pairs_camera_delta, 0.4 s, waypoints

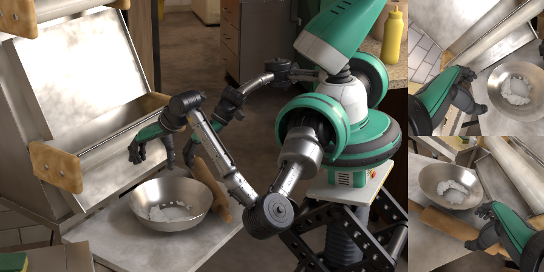R 4 85 1793, 4 95 32, -96 13 -26, 74, tips 15 3 124, 21 91 126, 4 92 125, -12 92 122, -27 94 108. L -127 66 1518, 0 89 45, 86 22 -45, 74, tips 15 -2 124, 21 -91 126, 4 -92 125, -12 -92 122, -28 -94 108. Camera 1842, 0 -89 -45

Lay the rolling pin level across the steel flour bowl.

R: position x=+4 y=+55 z=+17 grip=-11 thumb thumb_x=+0 thumb_y=+6 thumb_z=+0 index index_x=+0 index_y=-4 index_z=+0 middle middle_x=+0 middle_y=-7 middle_z=+0 ring ring_x=+0 ring_y=-6 ring_z=+0 little little_x=+0 little_y=-5 little_z=+1 | L: position x=+0 y=+0 z=+0 grip=+1 thumb thumb_x=+0 thumb_y=+1 thumb_z=+0 index index_x=+0 index_y=+0 index_z=+0 middle middle_x=+0 middle_y=+0 middle_z=+0 ring ring_x=+0 ring_y=+0 ring_z=+0 little little_x=+0 little_y=+0 little_z=+0
